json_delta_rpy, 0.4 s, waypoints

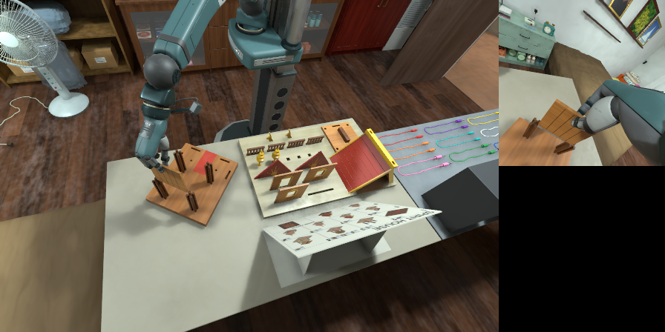R 535 619 1065, -4 11 -99, 73 68 4, 0, tips 15 36 125, 16 53 126, 6 45 62. Base. Camera 463 990 1588, -25 -49 -84, -94 34 8

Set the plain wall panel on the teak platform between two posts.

{"arm": {"position": {"x": -3.2, "y": 1.5, "z": -7.0}, "rotation": {"roll": 0.7, "pitch": -1.0, "yaw": 0.7}, "thumb": {"thumb_x": 1.7, "thumb_y": 8.4, "thumb_z": -2.3}, "index": {"index_x": 2.0, "index_y": -8.4, "index_z": -3.1}, "middle": {"middle_x": 0.0, "middle_y": 0.0, "middle_z": -0.1}}}
